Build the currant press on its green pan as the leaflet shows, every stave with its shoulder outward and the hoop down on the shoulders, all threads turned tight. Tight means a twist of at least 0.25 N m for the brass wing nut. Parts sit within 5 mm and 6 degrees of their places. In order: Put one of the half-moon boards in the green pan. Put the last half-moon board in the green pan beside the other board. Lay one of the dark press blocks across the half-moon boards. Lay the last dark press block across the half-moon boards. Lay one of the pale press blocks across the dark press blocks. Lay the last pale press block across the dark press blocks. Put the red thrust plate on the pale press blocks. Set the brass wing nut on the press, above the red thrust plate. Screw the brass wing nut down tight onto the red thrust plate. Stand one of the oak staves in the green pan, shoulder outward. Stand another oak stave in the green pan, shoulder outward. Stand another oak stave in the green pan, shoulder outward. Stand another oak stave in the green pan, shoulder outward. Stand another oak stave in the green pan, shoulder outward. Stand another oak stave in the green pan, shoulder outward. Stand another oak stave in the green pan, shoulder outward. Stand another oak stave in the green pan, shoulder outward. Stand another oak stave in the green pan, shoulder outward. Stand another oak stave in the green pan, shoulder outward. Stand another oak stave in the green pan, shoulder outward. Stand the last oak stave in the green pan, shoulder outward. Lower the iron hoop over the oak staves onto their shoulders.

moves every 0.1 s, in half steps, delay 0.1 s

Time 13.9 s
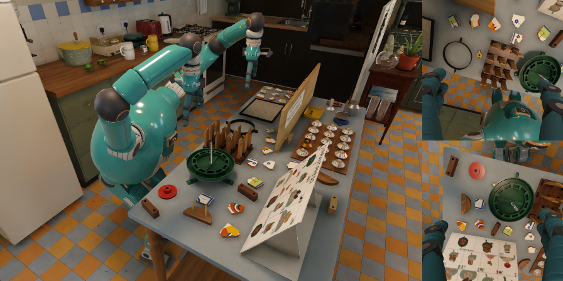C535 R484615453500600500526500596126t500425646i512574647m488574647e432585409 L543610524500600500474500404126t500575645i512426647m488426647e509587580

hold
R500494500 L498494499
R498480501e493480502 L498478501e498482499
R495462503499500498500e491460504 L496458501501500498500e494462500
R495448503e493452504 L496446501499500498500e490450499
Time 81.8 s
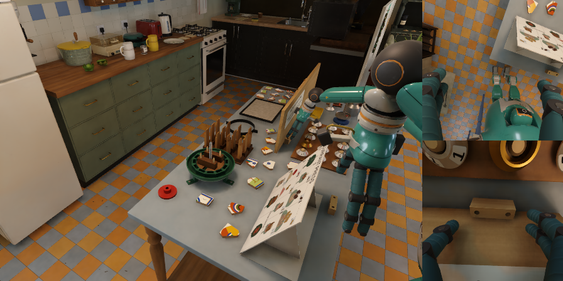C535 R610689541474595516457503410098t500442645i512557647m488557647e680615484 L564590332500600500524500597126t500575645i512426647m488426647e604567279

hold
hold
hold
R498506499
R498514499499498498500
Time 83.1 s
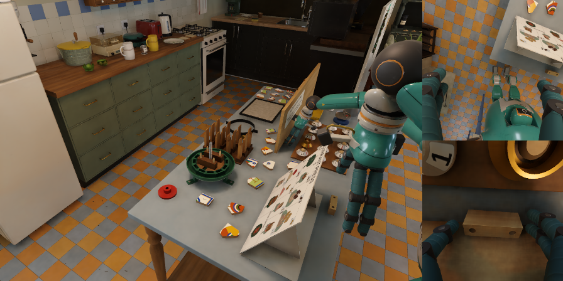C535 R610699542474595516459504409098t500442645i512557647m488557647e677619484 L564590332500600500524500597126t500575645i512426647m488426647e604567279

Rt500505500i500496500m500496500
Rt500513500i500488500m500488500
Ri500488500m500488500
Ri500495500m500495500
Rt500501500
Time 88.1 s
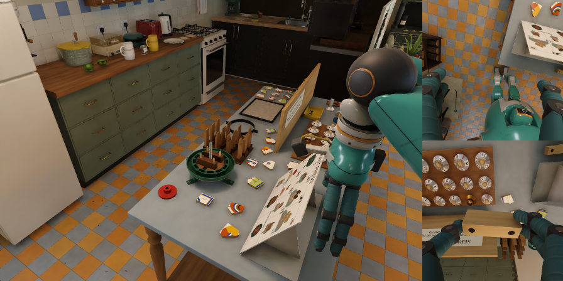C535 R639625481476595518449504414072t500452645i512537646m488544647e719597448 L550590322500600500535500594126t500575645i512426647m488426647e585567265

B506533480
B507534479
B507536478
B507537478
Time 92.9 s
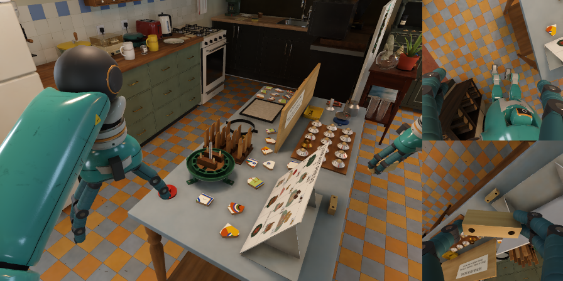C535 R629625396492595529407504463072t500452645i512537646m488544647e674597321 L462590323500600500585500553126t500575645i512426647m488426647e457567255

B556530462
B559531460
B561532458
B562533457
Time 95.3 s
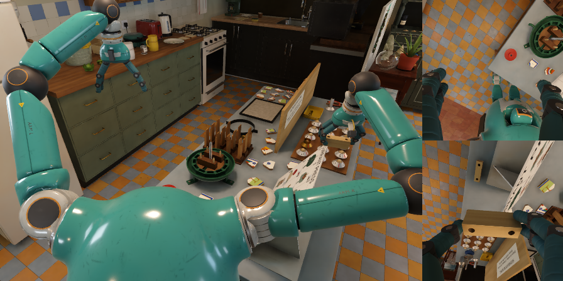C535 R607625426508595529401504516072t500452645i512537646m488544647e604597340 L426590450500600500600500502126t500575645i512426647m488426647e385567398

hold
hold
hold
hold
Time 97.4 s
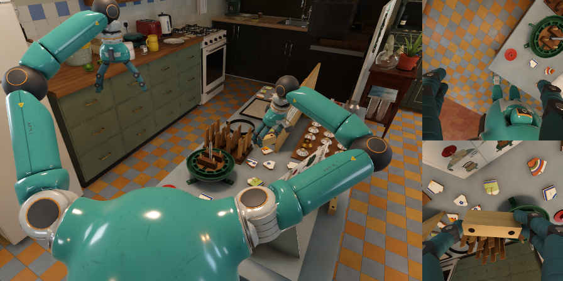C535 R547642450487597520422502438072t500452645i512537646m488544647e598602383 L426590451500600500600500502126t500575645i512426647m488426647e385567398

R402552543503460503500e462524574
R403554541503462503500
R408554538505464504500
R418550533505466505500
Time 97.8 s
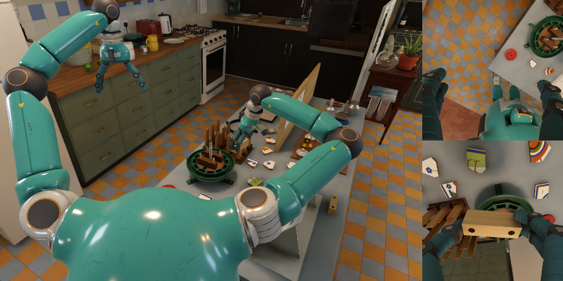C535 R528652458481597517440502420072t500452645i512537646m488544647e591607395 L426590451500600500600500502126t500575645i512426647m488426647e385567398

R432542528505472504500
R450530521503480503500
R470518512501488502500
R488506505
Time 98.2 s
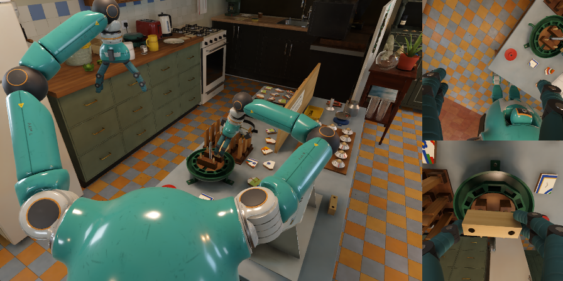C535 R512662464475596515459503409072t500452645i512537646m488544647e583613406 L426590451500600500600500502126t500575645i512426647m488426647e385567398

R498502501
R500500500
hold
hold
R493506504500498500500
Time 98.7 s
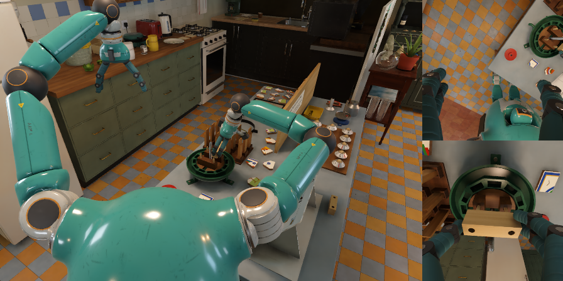C535 R511663465474595515460503408072t500452645i512537646m488544647e582614407 L426590451500600500600500502126t500575645i512426647m488426647e385567398

R487512509
R490518507499498498500
R495520503
R498522499500500500500
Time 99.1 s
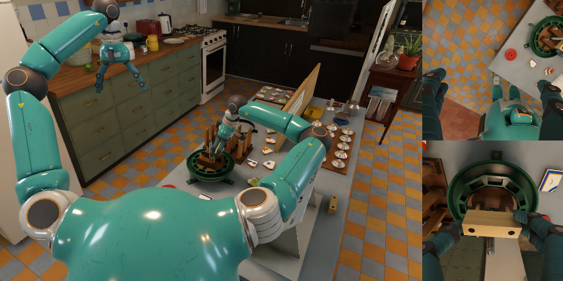C535 R509666466475596514462503408072t500452645i512537646m488544647e580615409 L426590451500600500600500502126t500575645i512426647m488426647e385567398

R500524500
R502524501
R500524500
R500516500
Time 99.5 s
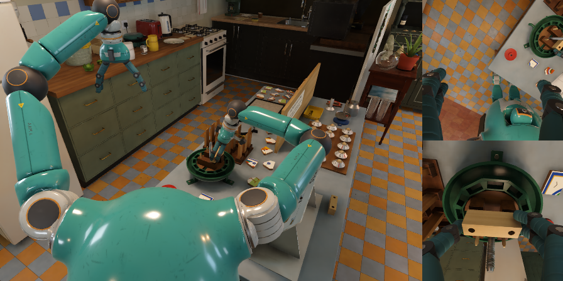C535 R509671466474596514462503408072t500452645i512537646m488544647e580617409 L426590451500600500600500502126t500575645i512426647m488426647e385567398

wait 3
R500500500t500502500m500497500
Rt500499500m500499500
Rt500498500i500502500m500502500
Rt500497500i500503500m500503500
Rt500496500i500505500m500504500
R500498500t500493500i500512500m500508500
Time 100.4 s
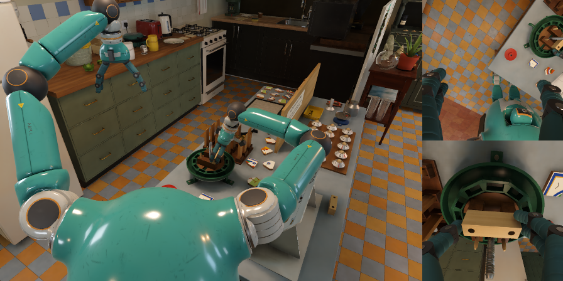C535 R509672466474596514462503408076t500450645i512538646m488546647e580618409 L426590451500600500600500502126t500575645i512426647m488426647e385567398

R500488500t500492500i500517500m500510500
R500474500t500495500
R502454499t500498500
R509438496
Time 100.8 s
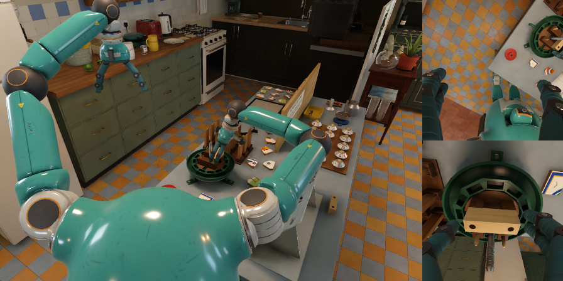C535 R509668466474596514462503408097t500442646i512555646m488556647e580616409 L426590451500600500600500502126t500575645i512426647m488426647e385567398

R532436488499500498500
R560444478497500495500
R584450468495502495500
R596452463495502495500e546468440
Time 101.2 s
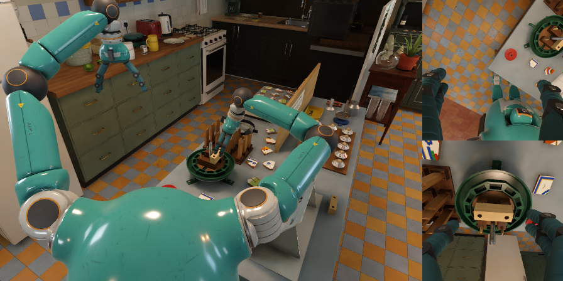C535 R516656463476596513462503408098t500442646i512556646m488557647e584611405 L426590451500600500600500502126t500575645i512426647m488426647e385567398

R602454463495502495500
R602454463496502493500
R603458461496502493500
R603456461496502493500
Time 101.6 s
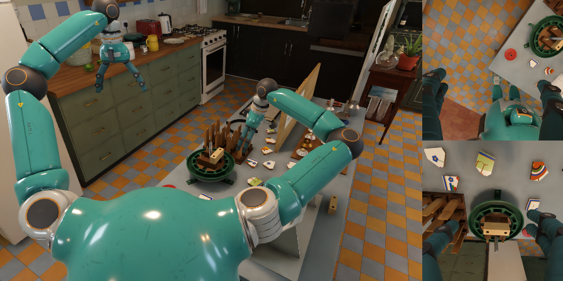C535 R538646455481598511460502408098t500442646i512556646m488557647e594605391 L426590450500600500600500502126t500575645i512426647m488426647e385567398

R605460461494502492500
R607462462494502492500
R607468462496502493500
R607472460496502493500
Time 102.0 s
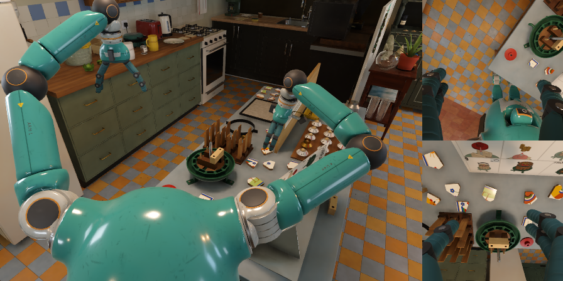C535 R561637447486599508459501409098t500442646i512556646m488557647e600602378 L426590450500600500600500502126t500575645i512426647m488426647e385567398

R607474460496502493500
R609476460496502493500
R609480460496502493500
R609484460494502492500
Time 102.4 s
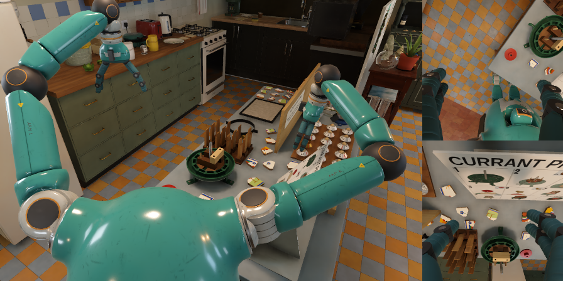C535 R585631438491599505457501409098t500442646i512556646m488557647e603600366 L426590450500600500600500502126t500575645i512426647m488426647e385567398

R610486459494502492500
R607490460496502491500
R600498464496502491500
R586514468496502493500
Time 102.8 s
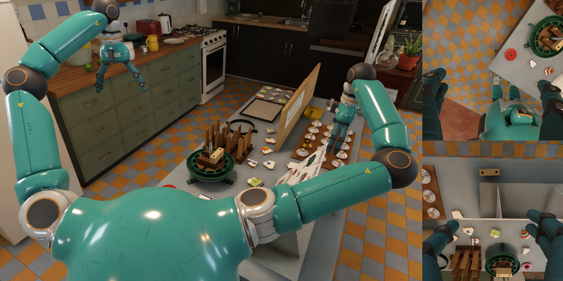C535 R609628429496600502456500410098t500442646i512556646m488557647e604599359 L426590451500600500600500502126t500575645i512426647m488426647e385567398

R558548479
R532580490
R513602498e504504472
R502614499501502498500
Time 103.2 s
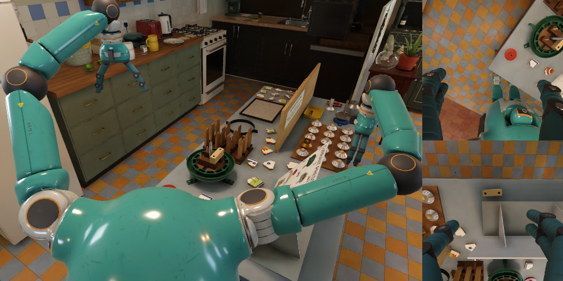C535 R622638424499600500456500410098t500442646i512556646m488557647e605598354 L426590450500600500600500502126t500575645i512426647m488426647e385567398

R498618501
R500618500
R499618502
R499616502
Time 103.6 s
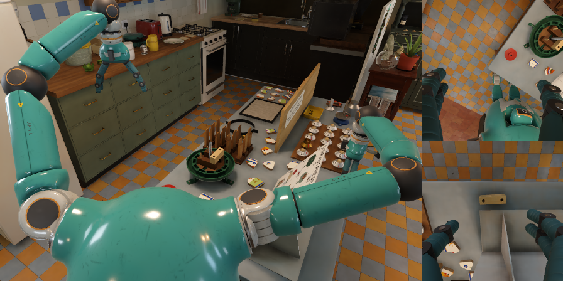C535 R623666424500600500455500411098t500442646i512556646m488557647e605600352 L426590450500600500600500502126t500575645i512426647m488426647e385567398

R500602500
R500584500
R498560499
R500536500
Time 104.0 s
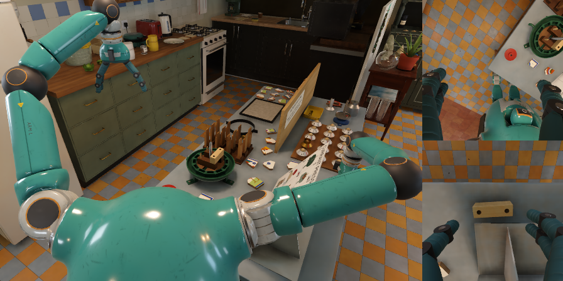C535 R623686424500600500455500411098t500442646i512556646m488557647e606602355 L426590451500600500600500502126t500575645i512426647m488426647e385567398

R500516500
hold
hold
hold
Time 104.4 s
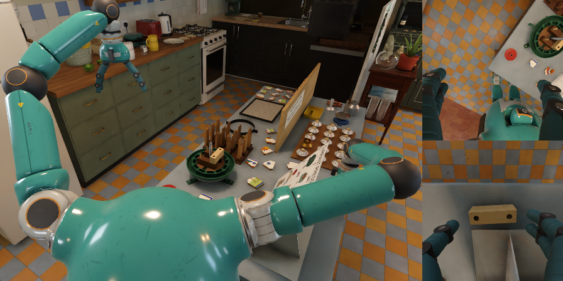C535 R623691424500600500455500411098t500442646i512556646m488557647e606603357 L426590450500600500600500502126t500575645i512426647m488426647e385567398

R500506500500498500500
R500514500
R500526500499500498500
R499532502499500498500
R499528502
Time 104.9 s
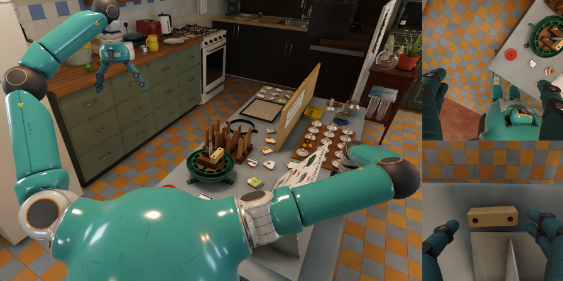C535 R623694424500600500455500411098t500442646i512556646m488557647e606604358 L426590450500600500600500502126t500575645i512426647m488426647e385567398

R501520498
hold
hold
R499500502
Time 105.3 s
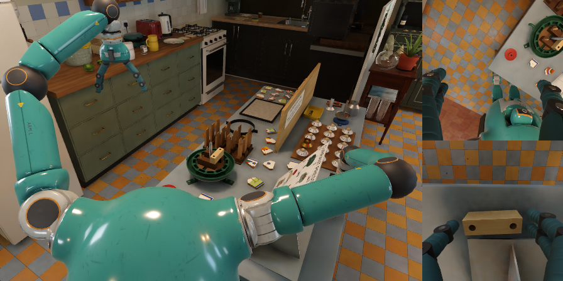C535 R623698424501600499456500410098t500442646i512556646m488557647e606605359 L426590451500600500600500502126t500575645i512426647m488426647e385567398

hold
R500500500t500506500i500495500m500497500
Rt500513500i500487500m500489500
Rm500489500
Rt500508500i500494500m500490500
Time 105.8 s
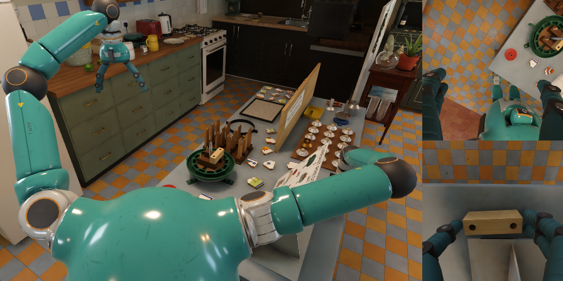C535 R622698424501600500456500410083t500450646i512549646m488551647e606605359 L426590450500600500600500502126t500575645i512426647m488426647e385567398

Rt500495500i500499500m500496500
Rt500497500i500495500
Rt500510500i500487500m500490500
Rt500526498i500478498m500479498
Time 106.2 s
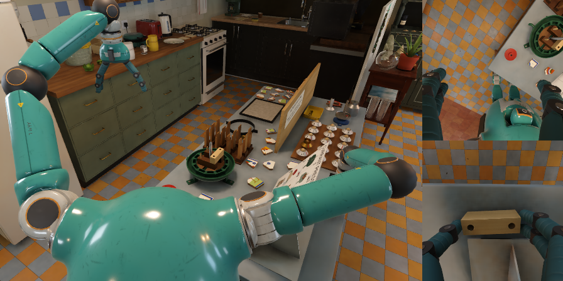C535 R622698424501600500456500410077t500450646i512544646m488544647e606605359 L426590450500600500600500502126t500575645i512426647m488426647e385567398

Rt500528496i500477497m500479497
Rt500525497
R500498500t500521498i500482498m500484498
R500488500t500518498i500484498m500486498
R500472500t500515499i500486499m500488499
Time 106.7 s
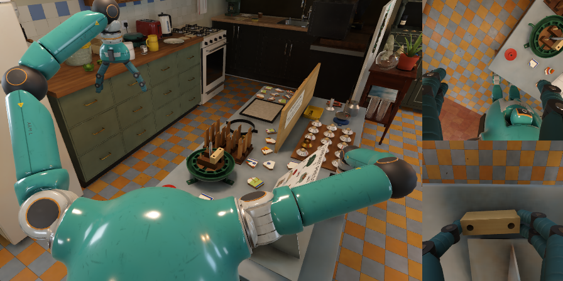C535 R622698424501600499456500410074t500451646i512542646m488542647e606605359 L426590451500600500600500502126t500575645i512426647m488426647e385567398

R500446500t500514499i500487499m500489499
R500420500t500513499i500488499m500490499
R500400500t500512500i500489499m500491499
R500386500t500511500i500490499m500492499
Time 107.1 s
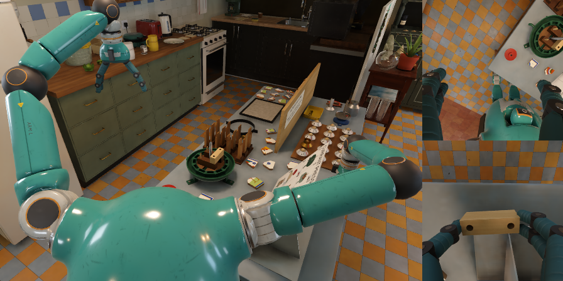C535 R623684424501600500456500410075t500450645i512542647m488542647e606602356 L426590451500600500600500502126t500575645i512426647m488426647e385567398

R501380498
R500378500t500511500e499496487
R502378501m500493500
R500378500
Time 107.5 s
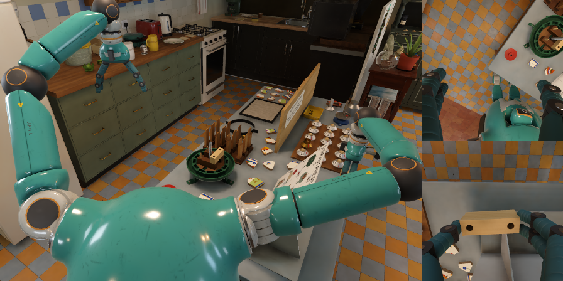C535 R623658424501600500456500410075t500450645i512542646m488542647e605599351 L426590450500600500600500502126t500575645i512426647m488426647e385567398

R498380499
R491384504
R470402512
R446426522
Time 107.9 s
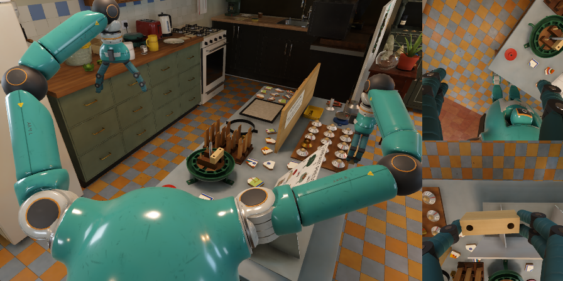C535 R621632424501600500456500410076t500450645i512542646m488543647e605599355 L426590450500600500600500502126t500575645i512426647m488426647e385567398

R420462531
R401492540499502502500
R390512543
R387520545
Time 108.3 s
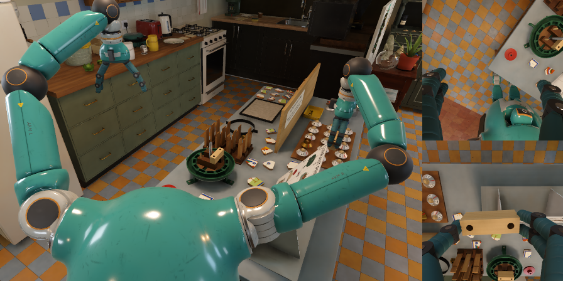C535 R600626433501600500455500411076t500450645i512542646m488543647e603599366 L426590450500600500600500502126t500575645i512426647m488426647e385567398

R387524545
R389522545500502500500e482502557
R389522545
R387522545
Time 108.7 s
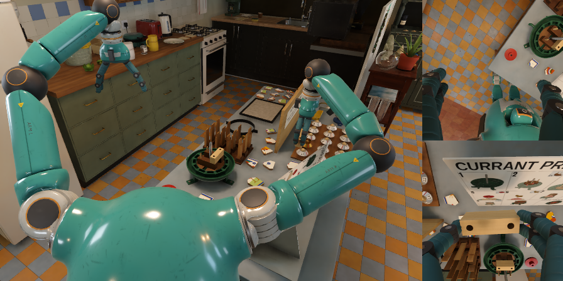C535 R578630441501600499454500411076t500450645i512542646m488543647e601600374 L426590451500600500600500502126t500575645i512426647m488426647e385567398

R390522543499502502500
R390522543
R389522545
R389522545502502501500e446506574
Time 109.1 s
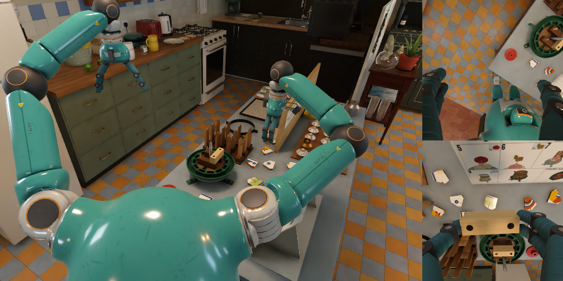C535 R551636452501600499453499412076t500450645i512542646m488543647e590602395 L426590450500600500600500502126t500575645i512426647m488426647e385567398

R390522543e440488564
R388522543e432486562
R388520543501502502500e426496564
R390524543e422506561
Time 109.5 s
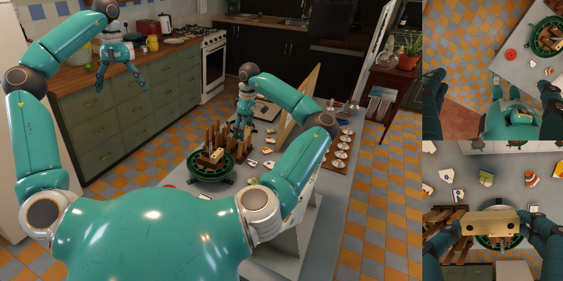C535 R529640461501600500452500412076t500450645i512542646m488543647e580601406 L426590450500600500600500502126t500575645i512426647m488426647e385566398

R389522545
R390522543
R397534541500502500500
R407548536
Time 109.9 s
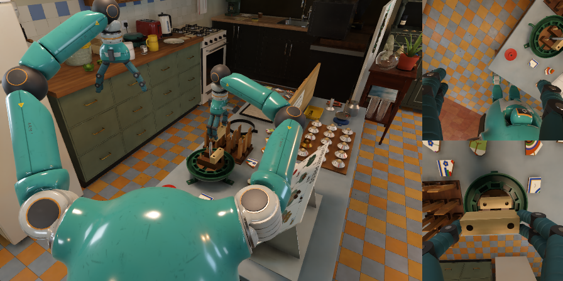C535 R503646471500600499451499413076t500450645i512542646m488543647e555603421 L426590450500600500600500502126t500575645i512426647m488426647e385567398

R434564527
R462572516
R485558508
R496538501
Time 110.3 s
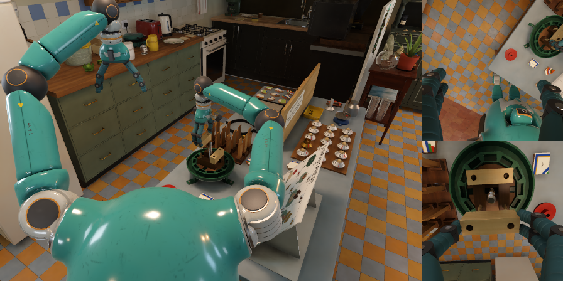C535 R493659475500600499451499413076t500450645i512542646m488543647e547608425 L426590451500600500600500502126t500575645i512426647m488426647e385567398

R500516500502500501500
hold
hold
hold
R502508494
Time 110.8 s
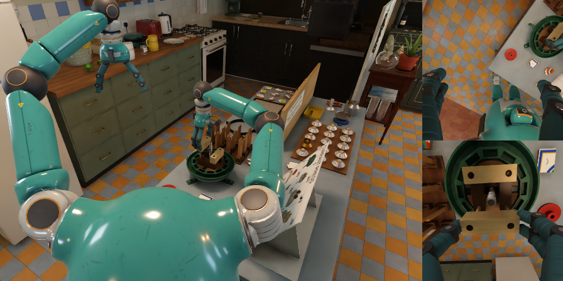C535 R492662475500600500451500413076t500450645i512542646m488543647e547611425 L426590450500600500600500502126t500575645i512426647m488426647e385567398

R503516490500502500500
R504518495
R502518499
R500520500
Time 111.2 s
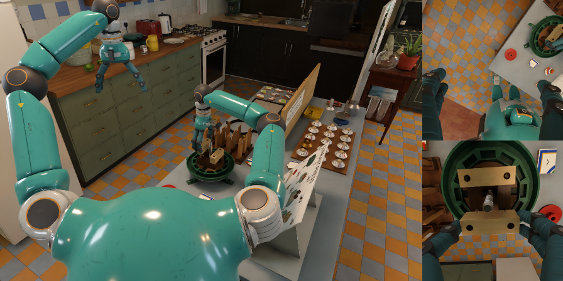C535 R493665474500600500450500414076t500450645i512542646m488543647e549612425 L426590450500600500600500502126t500575645i512426647m488426647e385567398

R500522500
R500524500
R500522500
R500514500
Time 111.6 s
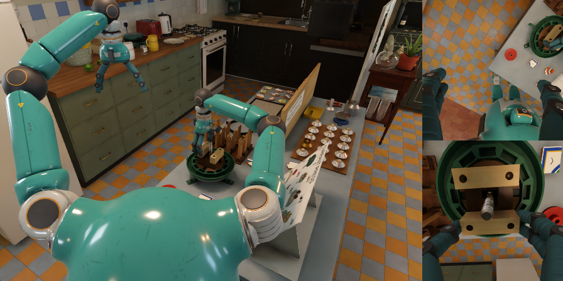C535 R493670474500600500450500414076t500450645i512542646m488543647e549615425 L426590451500600500600500502126t500575645i512426647m488426647e385567398

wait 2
R500500500t500508500i500493499m500494499
Rt500503500i500498500m500498500
Rt500499500i500501500m500501500
Rt500498500i500502500m500502500
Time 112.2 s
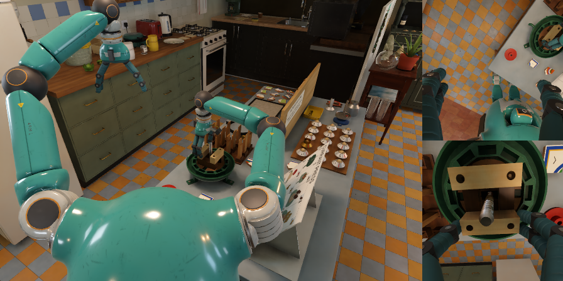C535 R493671474500600500450500414077t500449645i512543646m488543647e549616425 L426590451500600500600500502126t500575645i512426647m488426647e385567398

Rt500497500i500503500m500503500
R500498500t500496500i500504500m500505500
R500490500t500491500i500512500m500512500
R500478500t500495500i500511500
R500460500
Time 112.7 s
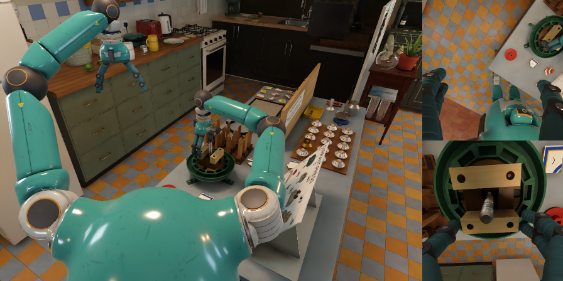C535 R493670474500600500450500413093t500442645i512551647m488552647e549615425 L426590451500600500600500502126t500575645i512426647m488426647e385567398

R497448497498496499500
R485460487500484500500
R470488475500468500500
R453516462500452500500
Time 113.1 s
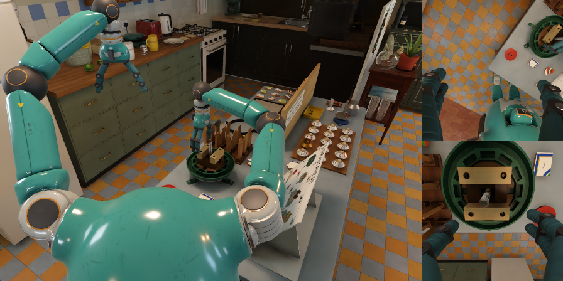C535 R490662471500600500461500408098t500442645i512556646m488556647e548611425 L426590450500600500600500502126t500575645i512426647m488426647e385567398

R440538449500438500500
R431550443500428500500
R428554440500424500500
R426556437500422500500
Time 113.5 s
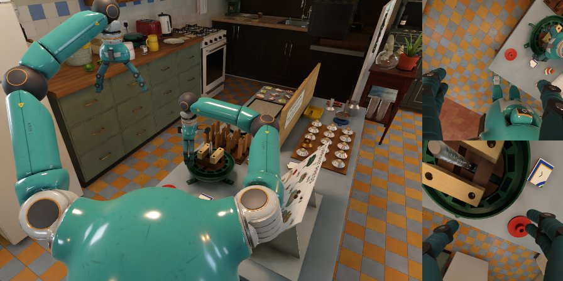C535 R477670461500600500505500400098t500442645i512556646m488556647e544614426 L426590451500600500600500502126t500575645i512426647m488426647e385567398

R424554437500422500500
R426552439500424500500
R432550445499430502500
R450550457499446502500
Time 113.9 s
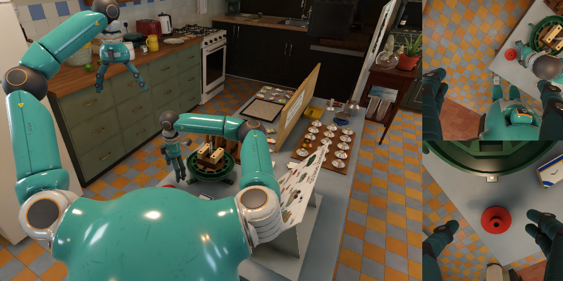C535 R461681448500600500559500419098t500442645i512556646m488556647e535621428 L426590450500600500600500502126t500575645i512426647m488426647e385567398

R466548472500464500500
R484538485500482500500
R495526496
R500514500
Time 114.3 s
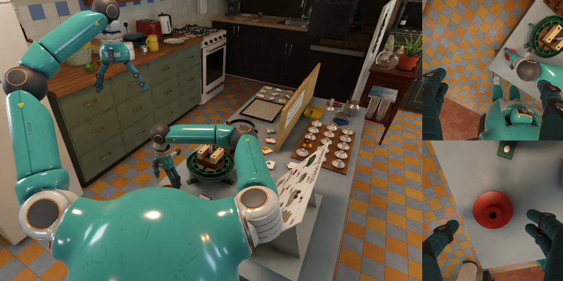C535 R455691442500600500576500435098t500442645i512556646m488556647e528627429 L426590451500600500600500502126t500575645i512426647m488426647e385567398

hold
hold
hold
R500506500t500510500i500491500m500492500
R499516502t500514500i500488500m500489500
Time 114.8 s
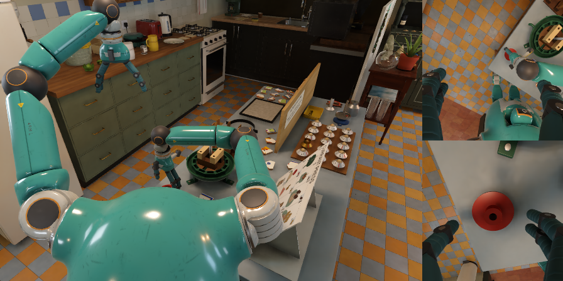C535 R455692442500600500576500435097t500442645i512556646m488556647e528628428 L426590450500600500600500502126t500575645i512426647m488426647e385567398

R499528502i500488500m500489500
R499534502i500488500m500489500
R500530500t500503500i500488500m500488500
R500520500t500504500i500488500m500488500
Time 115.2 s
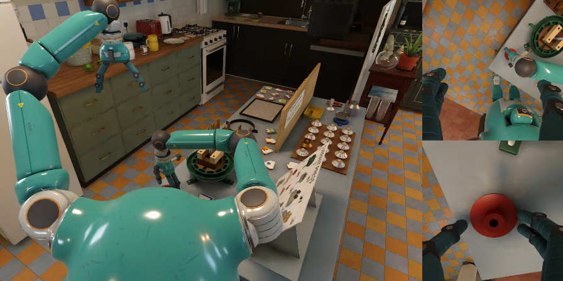C535 R455698442500600500576500435070t500455645i512541646m488543647e528631428 L426590451500600500600500502126t500575645i512426647m488426647e385567398

R500508500t500506500i500495500m500495500
R500502500t500510500i500495500m500495500
Rt500503500
Rt500510498i500490498m500489498
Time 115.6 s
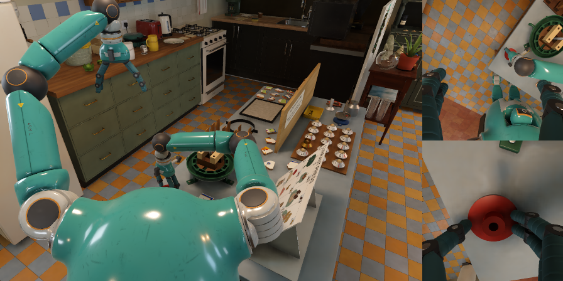C535 R455700442500600500576500435054t500463646i512533647m488535647e528632428 L426590450500600500600500502126t500575645i512426647m488426647e385567398

Rt500519495i500483496m500481496
Rt500524494i500480495m500479495
R500500500t500517496i500485497m500485497
Rt500514496i500486497m500486497
